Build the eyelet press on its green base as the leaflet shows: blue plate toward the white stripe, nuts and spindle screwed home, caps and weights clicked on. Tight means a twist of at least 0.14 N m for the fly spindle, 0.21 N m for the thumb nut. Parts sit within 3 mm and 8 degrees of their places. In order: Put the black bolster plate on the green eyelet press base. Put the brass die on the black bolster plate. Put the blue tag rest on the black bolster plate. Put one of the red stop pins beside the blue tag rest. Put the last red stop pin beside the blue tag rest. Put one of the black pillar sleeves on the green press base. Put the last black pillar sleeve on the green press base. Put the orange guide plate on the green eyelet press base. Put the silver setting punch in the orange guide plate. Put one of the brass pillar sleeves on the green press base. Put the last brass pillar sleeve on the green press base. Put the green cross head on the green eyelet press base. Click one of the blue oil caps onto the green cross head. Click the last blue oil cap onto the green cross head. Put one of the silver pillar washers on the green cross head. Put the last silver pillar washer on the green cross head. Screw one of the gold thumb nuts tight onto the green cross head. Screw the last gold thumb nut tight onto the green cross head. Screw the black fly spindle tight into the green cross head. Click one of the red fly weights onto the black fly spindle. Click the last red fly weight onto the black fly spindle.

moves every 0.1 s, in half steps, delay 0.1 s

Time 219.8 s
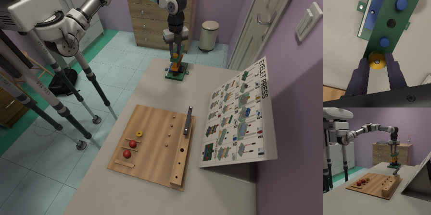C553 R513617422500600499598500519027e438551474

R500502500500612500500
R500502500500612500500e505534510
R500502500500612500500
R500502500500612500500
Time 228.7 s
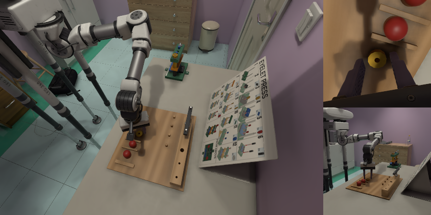C553 R466651327499600500403499476041e474572415

R500506500
hold
hold
R500500500500500500476
hold
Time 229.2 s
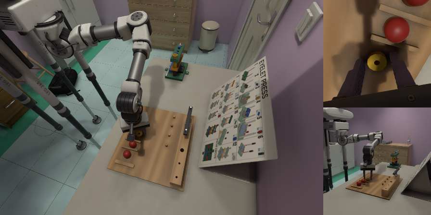C553 R466653327499600500403499476041e474573415

hold
hold
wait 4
R501484501
R503466506500496500500
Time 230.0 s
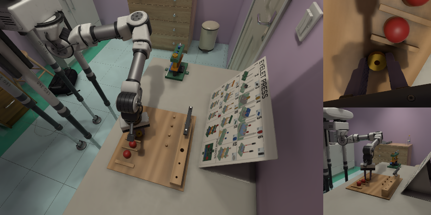C553 R466653327499600500403499476029e474573415

R508452521500486500500
R517448540500472500500
R531450567500452500500
R540456589500436500500
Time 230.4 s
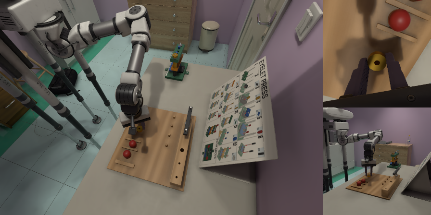C553 R468644331499600500406499467029e472568420

R546458603501426501500
R549458609501422501500
R551458610503422500500e455470595
R551456610501422499500
